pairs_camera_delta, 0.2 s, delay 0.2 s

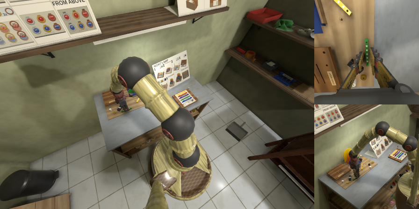R -284 37 957, -1 53 85, 43 77 -48, 21. Base. Camera 868, 0 -53 -85

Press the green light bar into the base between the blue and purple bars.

position x=+1 y=+2 z=+2 rotation rx=+0.1 ry=-0.1 rz=+0.0 grip=-21
